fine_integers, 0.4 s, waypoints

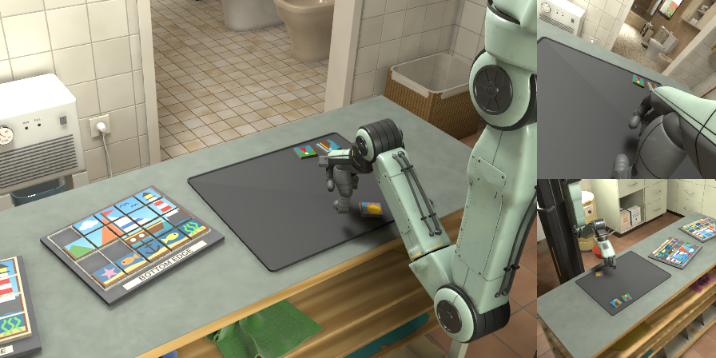R 424 -213 49, 6 5 -100, 63 -77 0, 30, tips 22 22 129, 22 90 131, 8 53 89, -14 48 79. Base. Camera -22 860 891, 41 -71 -57, -85 -52 4
42381,-21333,4869,-29334,-10446,-1062,3021,2245,2196,12927,2217,8985,13056,825,5269,8949,-1374,4841,7926,0,0,0

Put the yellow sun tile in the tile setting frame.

36881,-26919,3181,-29980,-8758,-842,3062,2239,2266,12929,2231,8977,13052,827,5277,8887,-1375,4841,7917,0,1,-2
